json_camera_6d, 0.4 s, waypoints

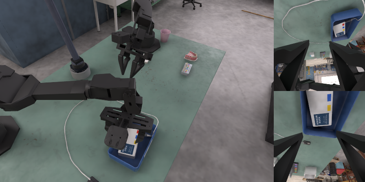R -37 153 520, -10 78 61, 96 23 -14, 66. L -39 -66 620, -31 92 26, 75 40 -52, 40. Camera 608, 2 -66 -75
{"right": {"position": [-0.037, 0.153, 0.520], "rotation": [0.252, -0.577, 0.777, 0.963, 0.233, -0.139], "gripper": 0.066}, "left": {"position": [-0.039, -0.066, 0.620], "rotation": [0.580, -0.031, 0.814, 0.753, 0.401, -0.521], "gripper": 0.040}}

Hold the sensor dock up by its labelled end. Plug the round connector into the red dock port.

{"right": {"position": [-0.041, 0.127, 0.492], "rotation": [0.254, -0.574, 0.778, 0.962, 0.231, -0.144], "gripper": 0.066}, "left": {"position": [-0.039, -0.066, 0.619], "rotation": [0.580, -0.029, 0.814, 0.753, 0.400, -0.523], "gripper": 0.040}}
